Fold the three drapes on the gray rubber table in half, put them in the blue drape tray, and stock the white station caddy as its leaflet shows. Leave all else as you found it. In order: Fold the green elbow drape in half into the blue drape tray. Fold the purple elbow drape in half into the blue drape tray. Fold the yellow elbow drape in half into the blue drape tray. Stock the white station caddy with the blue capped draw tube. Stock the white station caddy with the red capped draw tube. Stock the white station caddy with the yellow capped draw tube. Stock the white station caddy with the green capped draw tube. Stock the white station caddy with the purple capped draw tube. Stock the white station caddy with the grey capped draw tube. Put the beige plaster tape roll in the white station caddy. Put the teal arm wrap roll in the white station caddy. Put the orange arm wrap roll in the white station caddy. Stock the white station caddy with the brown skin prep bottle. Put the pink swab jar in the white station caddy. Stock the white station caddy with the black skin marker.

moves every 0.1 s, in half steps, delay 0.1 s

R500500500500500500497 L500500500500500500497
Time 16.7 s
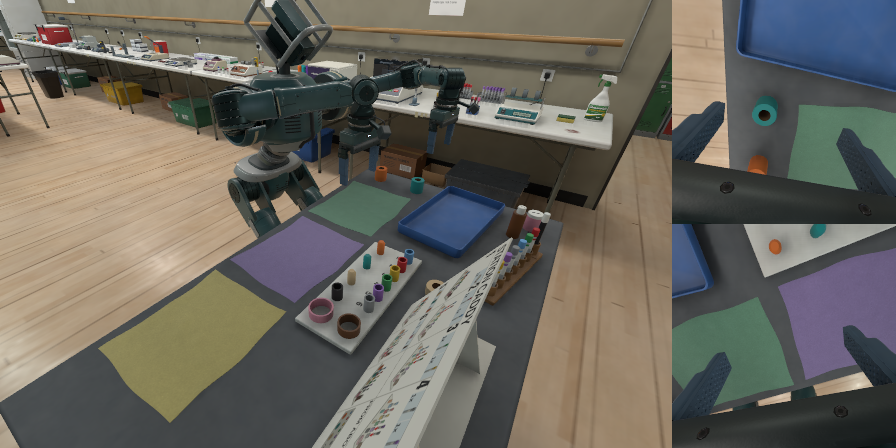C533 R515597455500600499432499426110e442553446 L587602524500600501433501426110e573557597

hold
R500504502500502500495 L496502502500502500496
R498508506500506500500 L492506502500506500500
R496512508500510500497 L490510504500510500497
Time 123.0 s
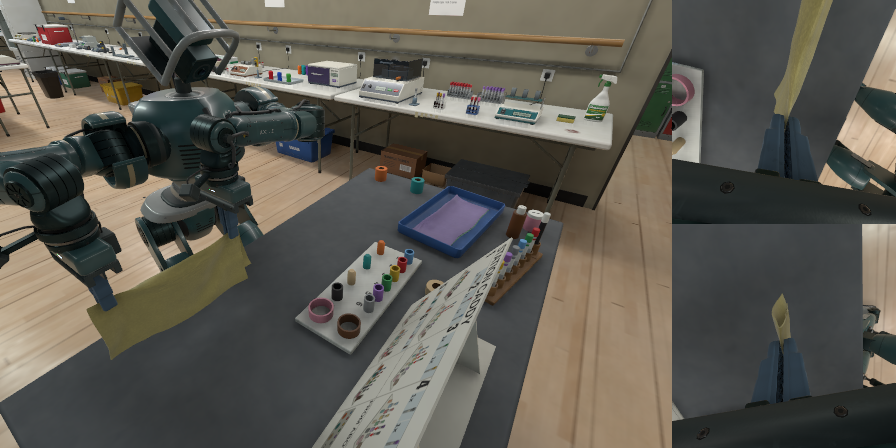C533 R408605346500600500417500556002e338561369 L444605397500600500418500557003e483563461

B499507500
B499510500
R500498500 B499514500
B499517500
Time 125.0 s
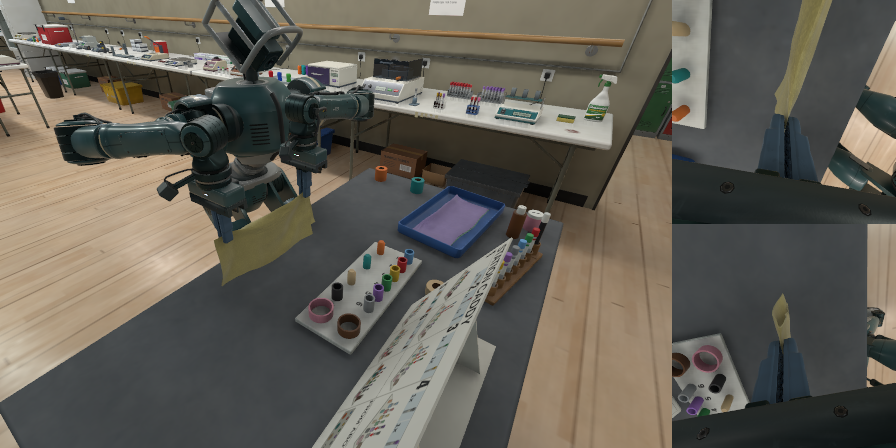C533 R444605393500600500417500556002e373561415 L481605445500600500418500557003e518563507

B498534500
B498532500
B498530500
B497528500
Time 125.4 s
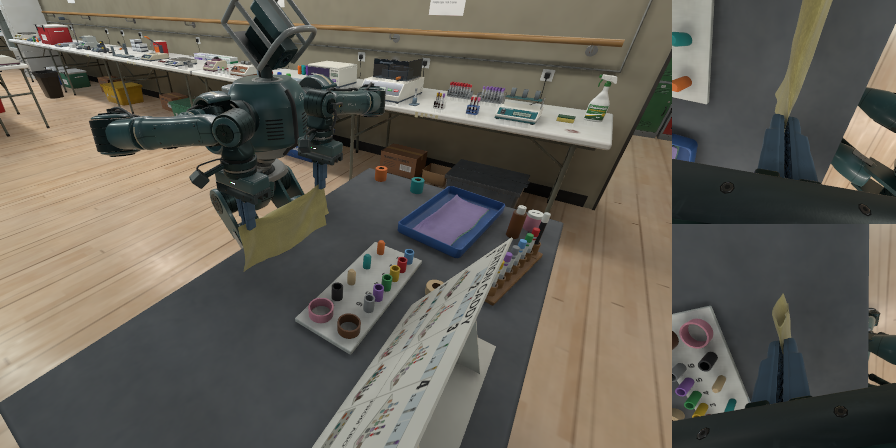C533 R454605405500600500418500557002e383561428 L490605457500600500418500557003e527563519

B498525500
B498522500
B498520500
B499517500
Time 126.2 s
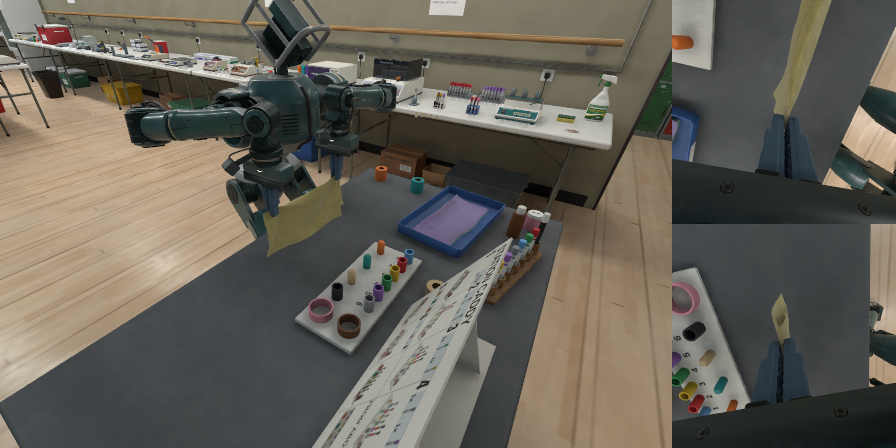C533 R463605418500600500418500557002e393561442 L500605470500600500418500557003e538563533

hold
hold
hold
hold
hold
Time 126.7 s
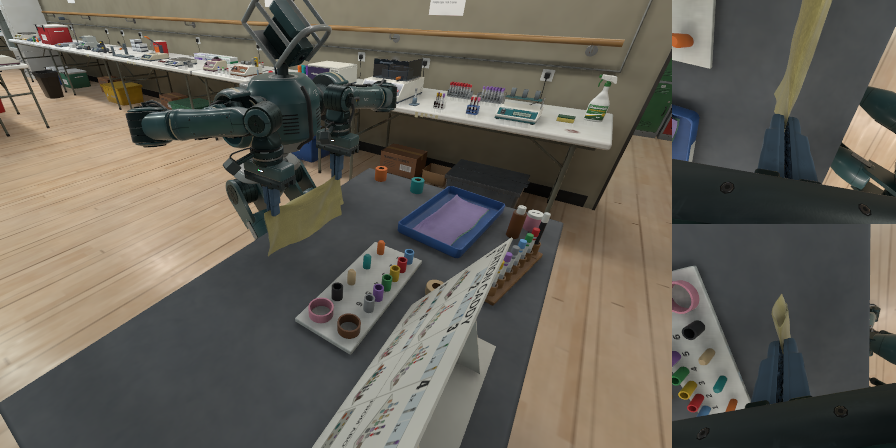C533 R464605419500600500417500557002e394561442 L500605470500600500418500557003e539563534

R504500502 L504500500
R512500502498500498500 L512500502498500498500
R522498505 L522498505
R528498507498500496500 L530498507498502496500
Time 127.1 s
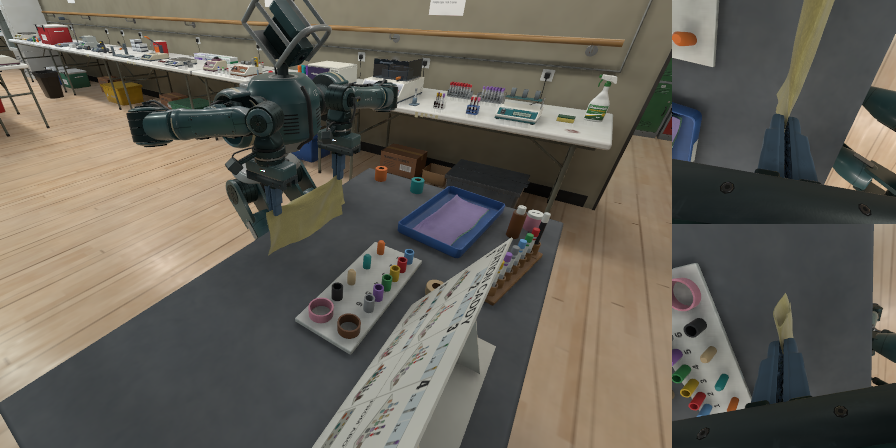C533 R465605419501600499418501557002e394561442 L502605470501600500418501557003e539563534

R538498509496502494500 L540498507496502494500
R546498511496502494500 L548498509496502494500
R552498514496502494500 L556496512496502494500
R558498514494502492500 L562496512494502492500
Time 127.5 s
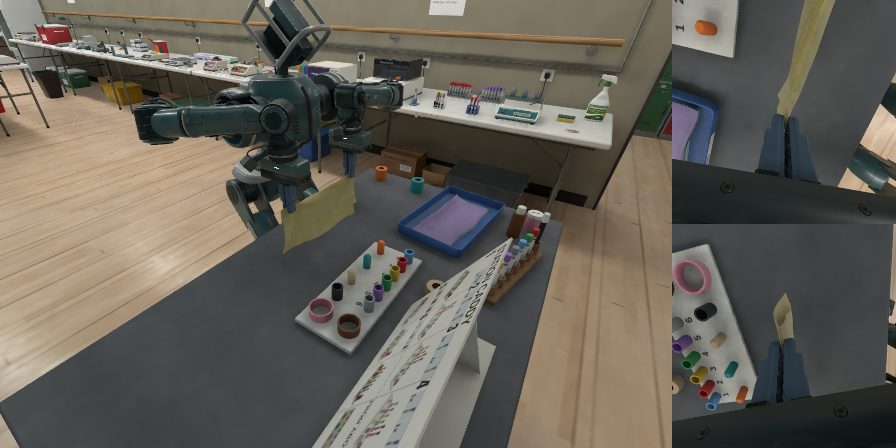C533 R474604421504600497418505557002e399559441 L511605472505600497419505558003e544563538

R564496516494502490500 L568496512494502492500
R567496518494502490500 L572496514494502492500
R571498518494502490500e548482497 L574498516494502490500e535492539
R574496516492502490500 L576498516492502490500
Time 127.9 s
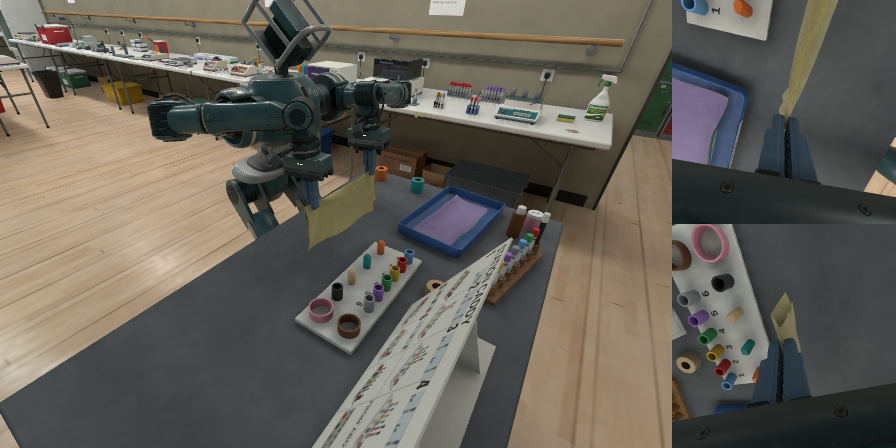C533 R487604424510599493420512558002e408557440 L525604475510599493420512559003e552563545

R576496516492504490500 L580494516492502490500
R575498518492504490500 L580496516494502490500
R575498518492502490500 L580496514494502490500
R573496518494502490500 L578496514492502490500
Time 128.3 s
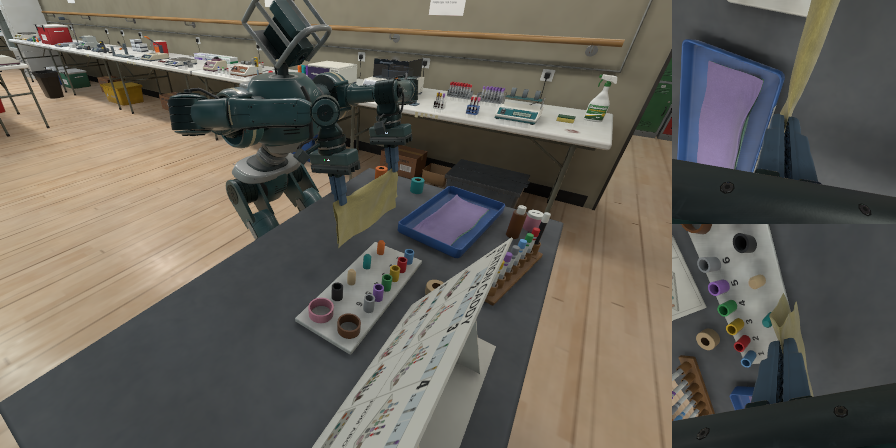C533 R506603428518597486423523559002e420553440 L544603478518597487422522559003e560562554

R571496518494502490500 L576498516492502490500
R569498518492502490500 L574498516494502492500
R564500516492502492500e550488511 L568498514494502492500e517498537
R562498514494502492500 L564498512494502492500
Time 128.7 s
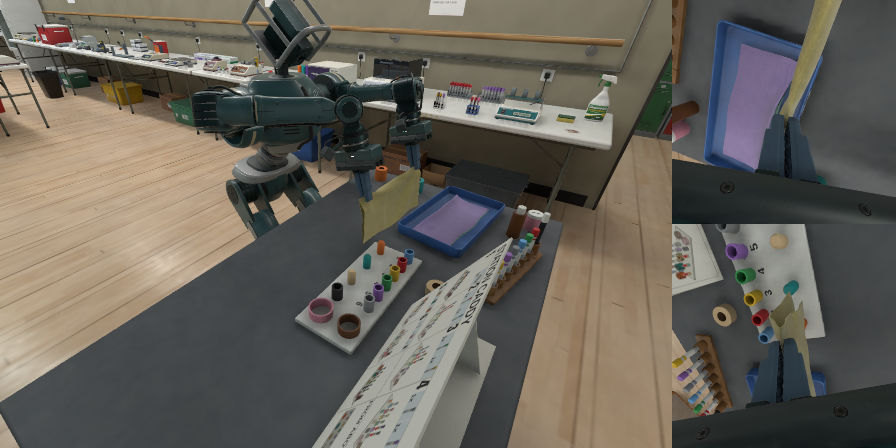C533 R521602432524595481425531559002e432552441 L561602482524595481425531559003e565563563

R560498514494502492500 L562498512492500492500
R558502514494502492500 L562502512494500492500
R562504514494502492500 L564504512494502492500
R564508514494502492500 L568506514494502492500
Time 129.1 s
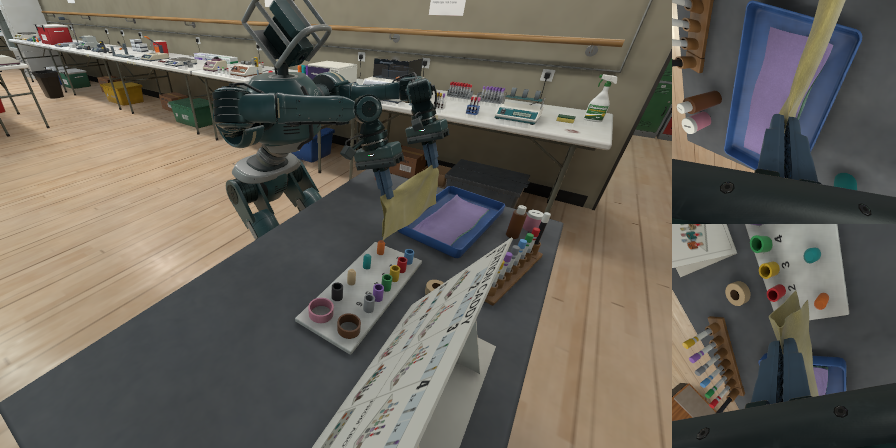C533 R535602435529593476428538559002e443551444 L575602484530593476428538558003e569564570

R566510516492500492500 L572510516492502492500
R566510516492502492500 L572512514492502492500
R567512518492502490500 L570512514492502492500
R570512516492502490500 L572512514492502490500e509510528
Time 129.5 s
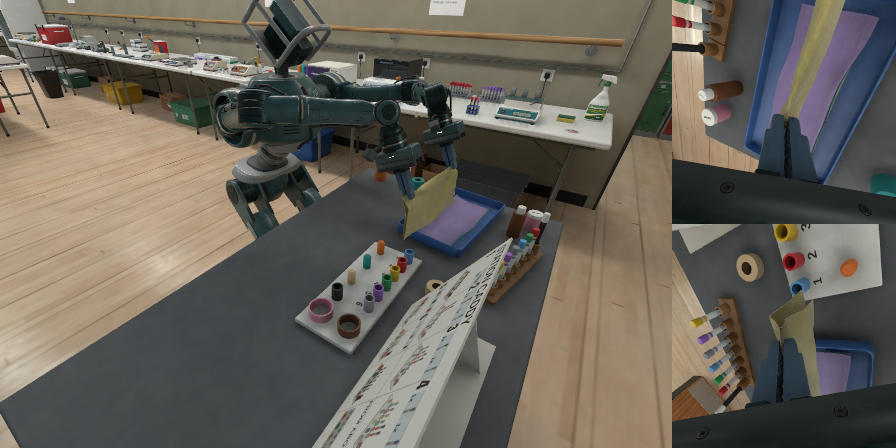C533 R550605438534589471431545557002e455552448 L590605487534589471431545557003e571567577

R568514516492502492500 L572514514494502490500e507510526
R568514516494502492500 L572514514494502492500e505510522
R566516516494502492500 L570514514492502492500
R566516516492502490500 L568514516492502492500
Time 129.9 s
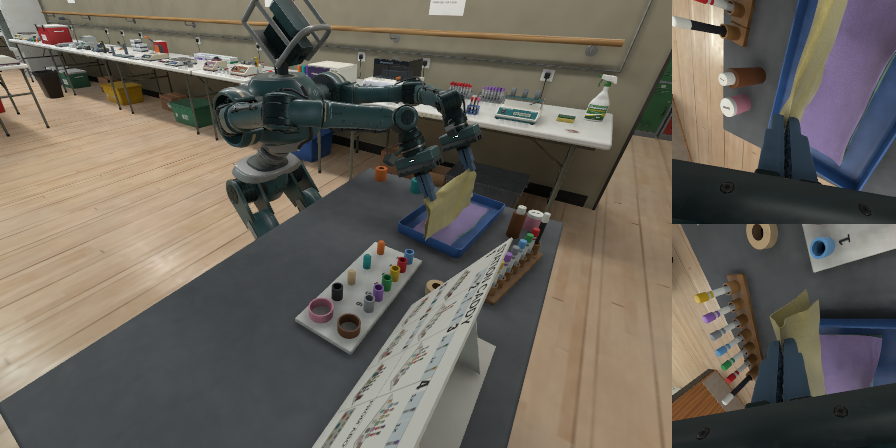C533 R565608442539586466435552556002e467556455 L606608490540585466435552556003e573569582

R562514516492502492500 L564516514494502492500
R558514514494500492500 L562516512494500492500
R554516514494500492500 L556514512494500492500
R550514511494502492500 L552512512494502494500
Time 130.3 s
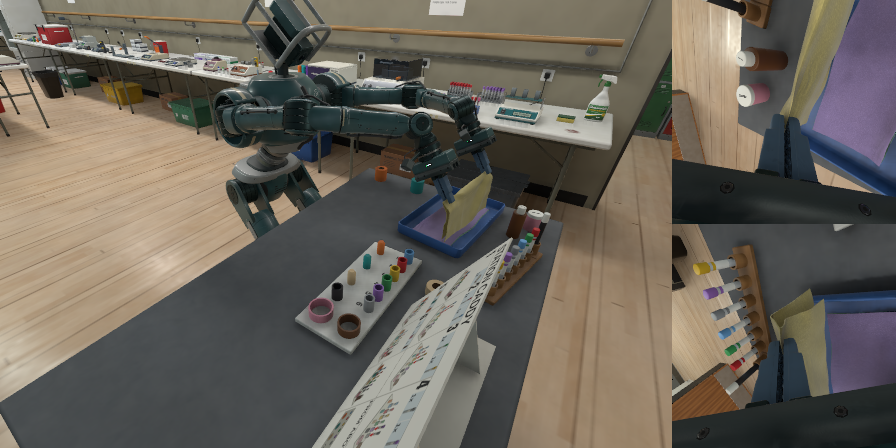C533 R578611445544581462439558554002e478561465 L620611493544581461439559554003e574573586

R544512511494502494500 L548512509494502494500
R540510509494502496500 L542512509496500494500
R532508507496500496500 L534508507496500496500
R526508507498500496500 L526506507
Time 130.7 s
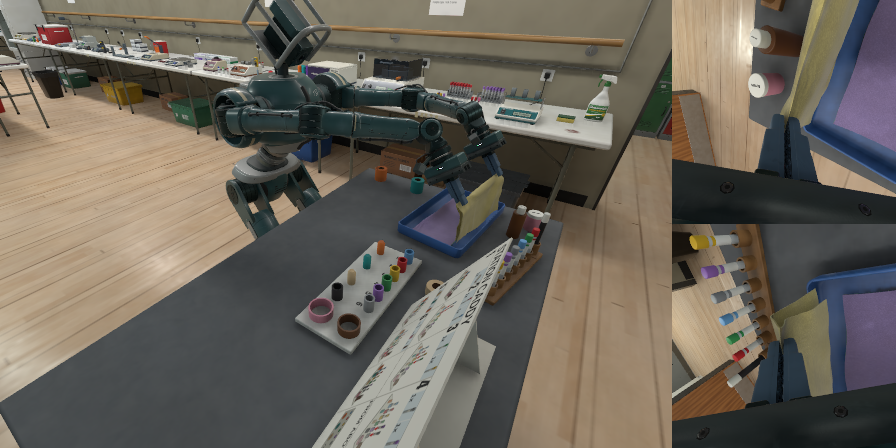C533 R588614447546578458442562552002e487567475 L630614495547578458442563552003e574576587

R518504503 L518506505498500498500
R510504502498500498500 L512504502
R504502502 L506500500500500498500
R502500500
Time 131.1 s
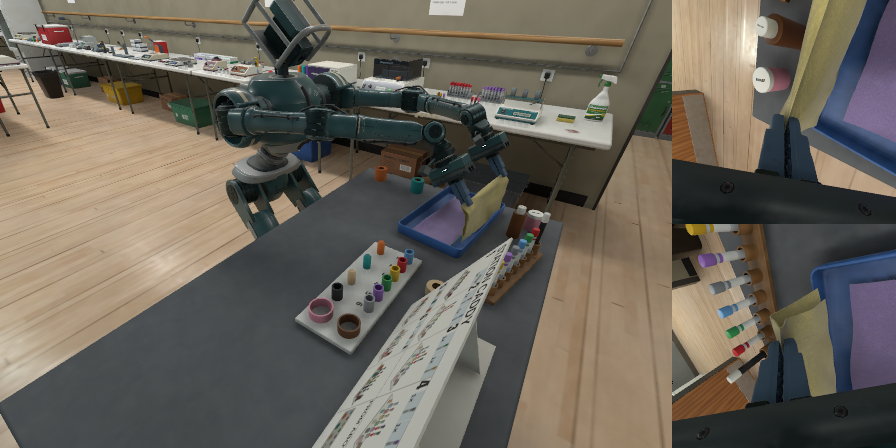C533 R591615448548577457443564551002e490570481 L634615495547577457443564551003e574577587

hold
R500500500
hold
hold
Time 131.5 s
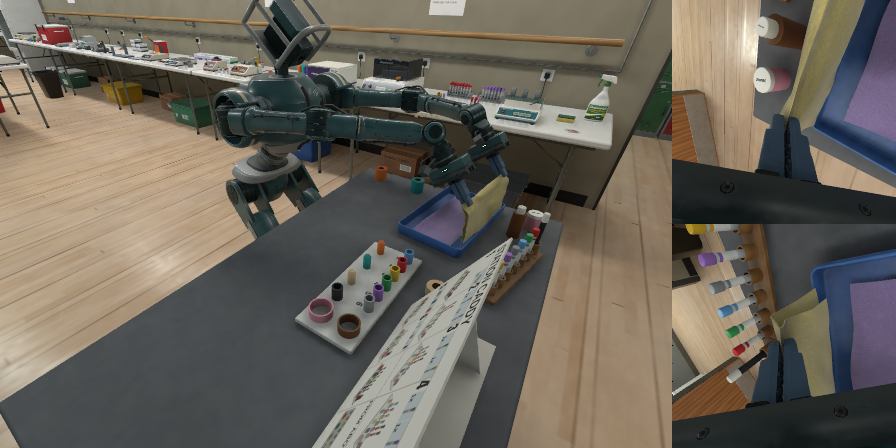C533 R591615448548577457443564551002e491570481 L634615495548577457443564551003e574577587

hold
hold
hold
hold
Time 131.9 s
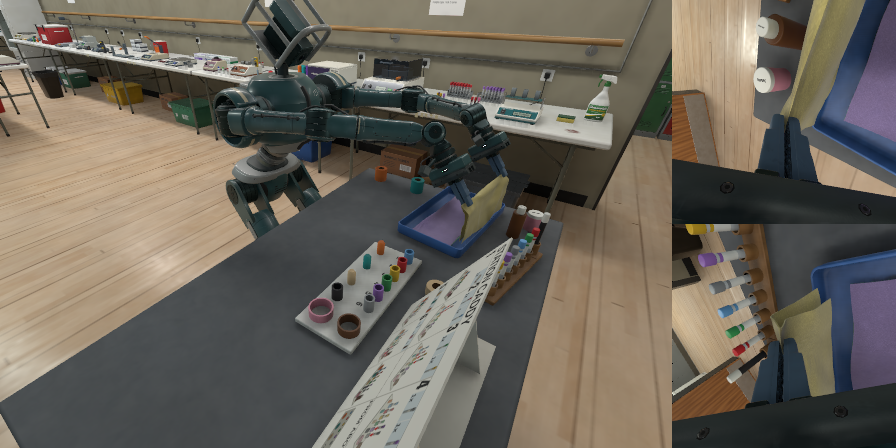C533 R591615448548577457443564551002e491570481 L634615495548577457443564551003e574577587

hold
hold
hold
hold
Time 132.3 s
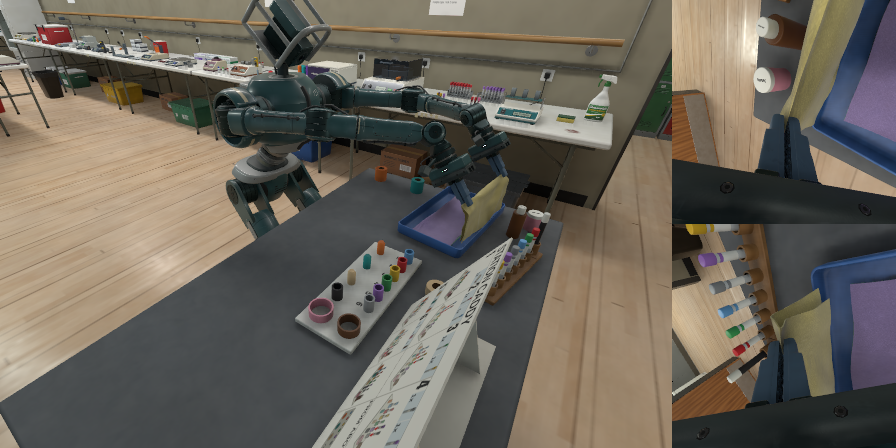C533 R591615448548577457443564551002e491570481 L634615495548577457443564551003e574577587

hold
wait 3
R498502502 L498502502
R496504504 L496506504
R494506506 L494510506
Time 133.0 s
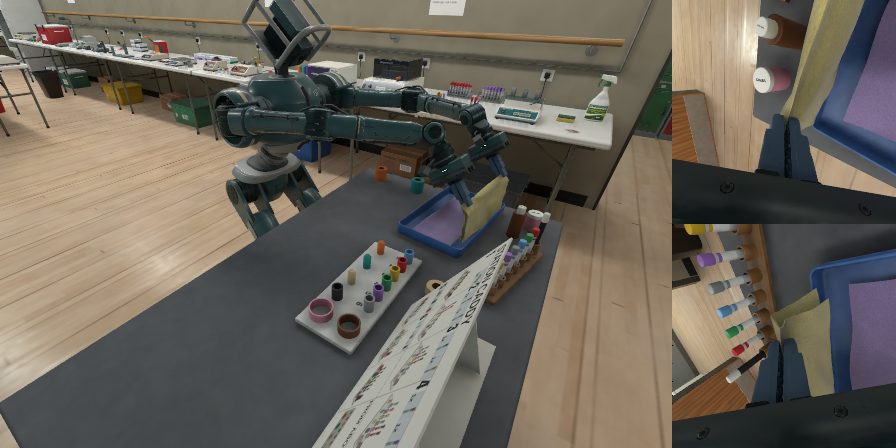C533 R591615448548577457443564551002e490570480 L634615495548577457443564551003e574577587

R492512508 L490512508
R490514510 L488514510
R488516510 L490516512
R488516512 L490518512
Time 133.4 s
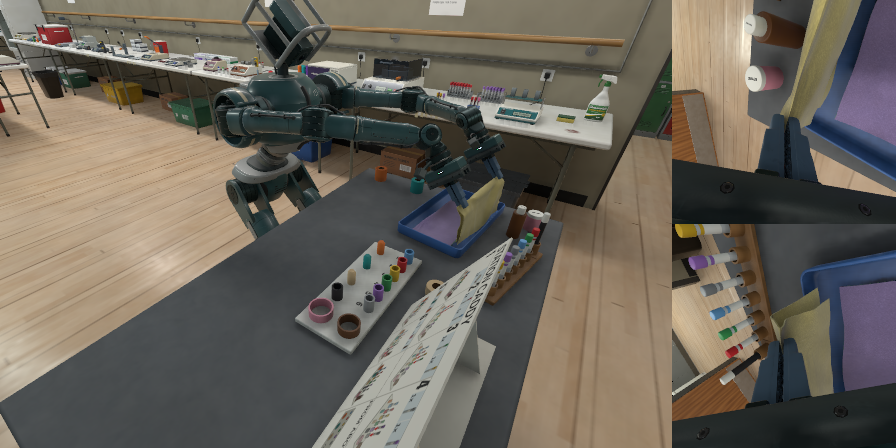C533 R589618450548576457443565551002e488569477 L631618497548577457443564551003e575578590

R490518510 L488518510e502500516
R490520510 L490518508
R490520508 L492518508
R492522508 L492522508
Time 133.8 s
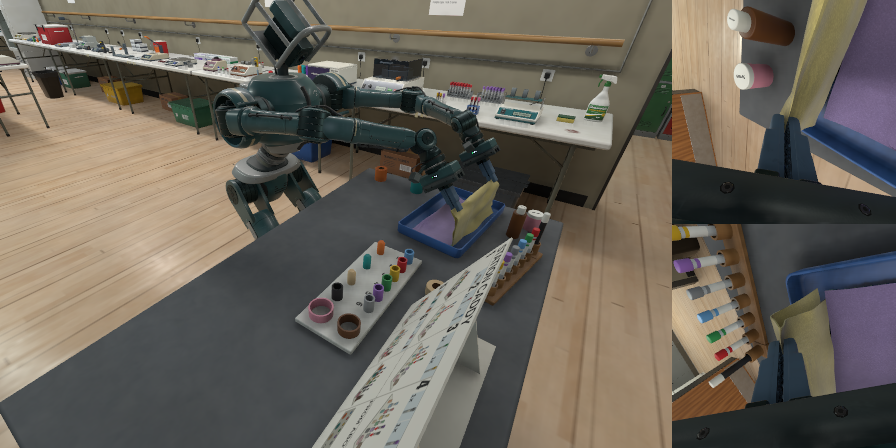C533 R587622453548576457443565551002e486569474 L629622499548577457443564551003e575579593

R492524508 L492524508
R490524508 L492524508
R490524508 L490524508
R490524508 L490524508
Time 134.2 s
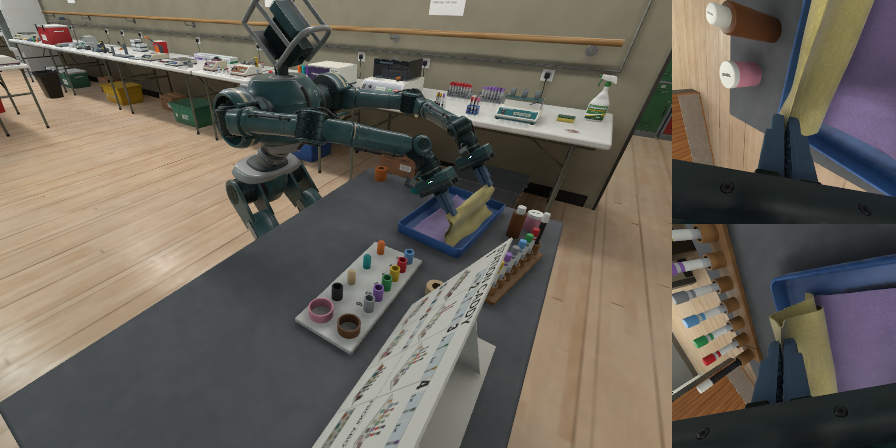C533 R585627454548576457443564551002e485570472 L627627501548577457443564551003e575581596

R490524510 L490524510
R490522512e502494500 L490522512
R488520512e496494496 L488522512
R486520514 L486520514
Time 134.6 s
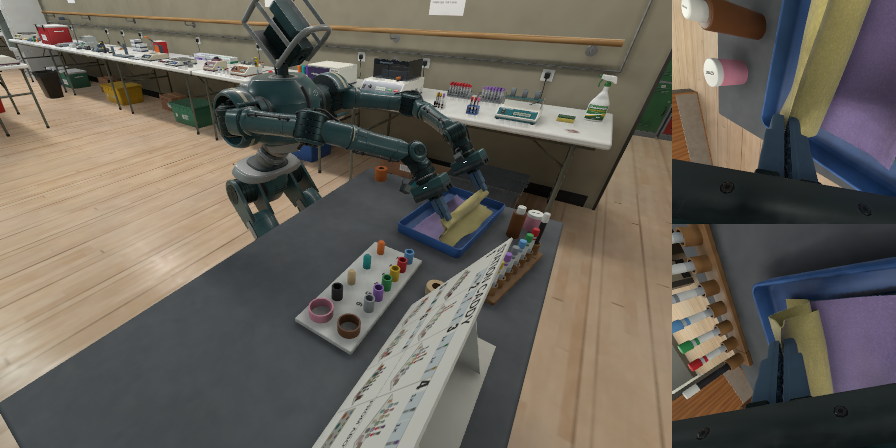C533 R582632456548576457443565551002e485570471 L625632503548577457443564551003e575583598

R482522515 L484522516
R482518515 L482520515
R484516516500502502500 L482518515
R484516514 L484514514
